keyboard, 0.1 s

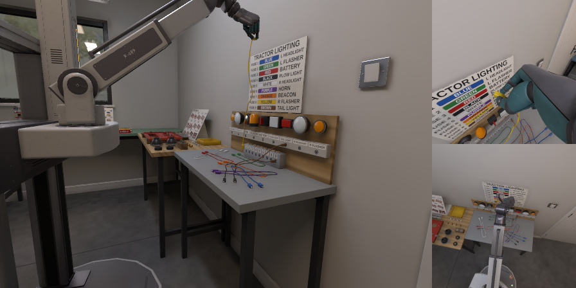R 175 -333 1086, 33 74 59, 86 2 -51, 0, tips 16 38 122, 16 60 122, 7 33 70, -8 29 64, -17 31 57. Base. Camera 1074, 0 17 99, 100 -2 0

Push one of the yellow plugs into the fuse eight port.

> d9 f3 s19 e3 thumb 1 4 -2 index 1 -4 -2
